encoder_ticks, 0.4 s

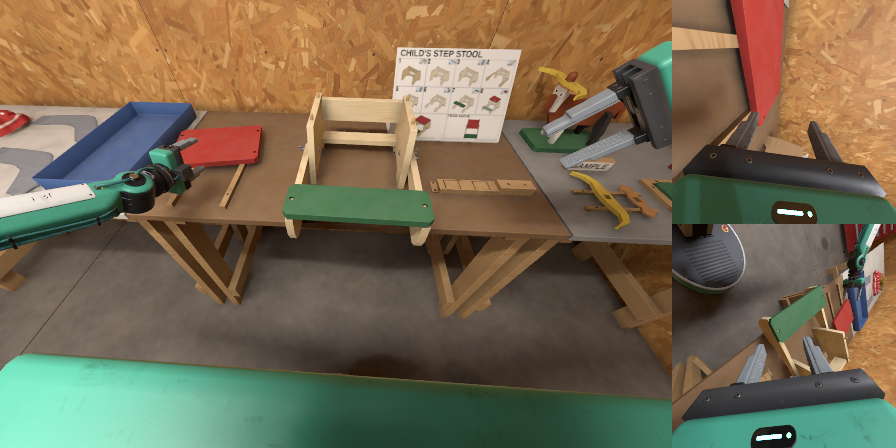R joints 87 76 -59 111 -50 86 58, 474 -313 329, 6 67 -74, 23 71 66, 55. L joints 90 75 -112 106 -26 -24 24, 696 439 120, 97 -14 -21, 20 -7 98, 73. Torso joints 601. Base. Camera 130 5 537, 63 4 -77, 6 -100 0
3041,2914,1377,3310,1479,3025,2708,55,3069,2905,772,3252,1757,1772,2317,73,601,0,0,2048

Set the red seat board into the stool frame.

3040,2916,1376,3311,1479,3024,2707,55,2977,2850,780,3200,1687,1647,2440,73,602,0,0,2048
